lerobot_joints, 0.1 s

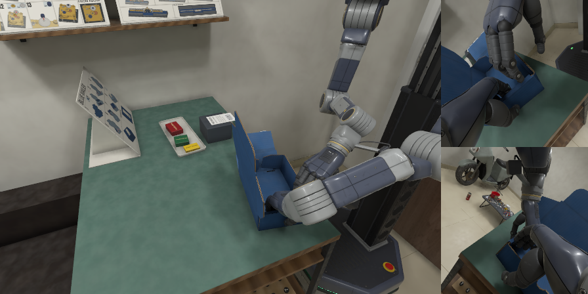R joints -34 17 -22 85 -28 -62 46, 447 123 873, 22 7 -97, 94 26 23, 64, tips 15 9 124, 19 92 124, 4 84 125, -13 85 122, -27 87 109. L joints 10 51 -21 32 52 -92 -109, 546 141 829, 1 -1 -100, 30 96 0, 3, tips 17 -49 120, 21 -68 125, 4 -67 124, -13 -66 121, -27 -66 109. Torso joints 645. Base. Camera 860 483 1387, -29 -77 -57, -93 37 -2
{"right_j1.pos": -33.7, "right_j2.pos": 16.9, "right_j3.pos": -22.1, "right_j4.pos": 84.8, "right_j5.pos": -27.5, "right_j6.pos": -62.5, "right_j7.pos": 46.0, "right_grip.pos": 67, "right_thumb_x.pos": 15.0, "right_thumb_y.pos": 9.3, "right_thumb_z.pos": 124.1, "right_index_x.pos": 19.2, "right_index_y.pos": 92.3, "right_index_z.pos": 123.9, "right_middle_x.pos": 4.0, "right_middle_y.pos": 84.0, "right_middle_z.pos": 125.4, "right_ring_x.pos": -12.7, "right_ring_y.pos": 85.0, "right_ring_z.pos": 121.7, "right_little_x.pos": -27.3, "right_little_y.pos": 87.2, "right_little_z.pos": 109.1, "left_j1.pos": 10.1, "left_j2.pos": 50.7, "left_j3.pos": -20.6, "left_j4.pos": 31.9, "left_j5.pos": 51.6, "left_j6.pos": -92.3, "left_j7.pos": -108.8, "left_grip.pos": 4, "left_thumb_x.pos": 16.7, "left_thumb_y.pos": -49.2, "left_thumb_z.pos": 120.1, "left_index_x.pos": 21.2, "left_index_y.pos": -68.0, "left_index_z.pos": 125.0, "left_middle_x.pos": 3.8, "left_middle_y.pos": -67.2, "left_middle_z.pos": 123.8, "left_ring_x.pos": -12.5, "left_ring_y.pos": -65.6, "left_ring_z.pos": 120.8, "left_little_x.pos": -27.1, "left_little_y.pos": -66.1, "left_little_z.pos": 108.8, "t1.pos": 644.9, "forward.pos": 0.0, "left.pos": 0.0, "turn_left.pos": 0.0}

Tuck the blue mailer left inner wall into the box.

{"right_j1.pos": -33.4, "right_j2.pos": 18.2, "right_j3.pos": -21.6, "right_j4.pos": 80.8, "right_j5.pos": -23.9, "right_j6.pos": -63.9, "right_j7.pos": 44.4, "right_grip.pos": 51, "right_thumb_x.pos": 15.1, "right_thumb_y.pos": 9.4, "right_thumb_z.pos": 124.1, "right_index_x.pos": 22.2, "right_index_y.pos": 79.3, "right_index_z.pos": 126.9, "right_middle_x.pos": 4.0, "right_middle_y.pos": 84.0, "right_middle_z.pos": 124.9, "right_ring_x.pos": -12.7, "right_ring_y.pos": 85.2, "right_ring_z.pos": 121.7, "right_little_x.pos": -27.2, "right_little_y.pos": 87.4, "right_little_z.pos": 109.3, "left_j1.pos": 9.6, "left_j2.pos": 50.9, "left_j3.pos": -20.7, "left_j4.pos": 30.5, "left_j5.pos": 51.6, "left_j6.pos": -91.7, "left_j7.pos": -109.1, "left_grip.pos": 0, "left_thumb_x.pos": 19.7, "left_thumb_y.pos": -75.2, "left_thumb_z.pos": 104.1, "left_index_x.pos": 20.5, "left_index_y.pos": -47.1, "left_index_z.pos": 117.9, "left_middle_x.pos": 4.1, "left_middle_y.pos": -59.4, "left_middle_z.pos": 120.9, "left_ring_x.pos": -12.0, "left_ring_y.pos": -62.1, "left_ring_z.pos": 120.3, "left_little_x.pos": -27.2, "left_little_y.pos": -66.8, "left_little_z.pos": 108.8, "t1.pos": 642.7, "forward.pos": 0.0, "left.pos": 0.0, "turn_left.pos": 0.0}
